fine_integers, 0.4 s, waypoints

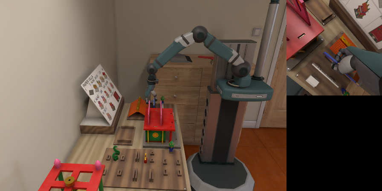R 52 -519 102, -2 60 -80, 3 -80 -60, 0, tips 19 58 116, 23 65 94, 5 67 99. Base. Camera 1347 -526 745, -91 -6 -42, -6 100 -1
5210,-51897,10172,-24957,-511,171,0,1863,5752,11605,2301,6485,9369,493,6727,9852,0,0,0

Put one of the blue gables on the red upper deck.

7359,-52374,18067,-24836,-2129,742,0,2055,6703,11012,2290,6348,9408,493,6572,9896,-1,0,-1
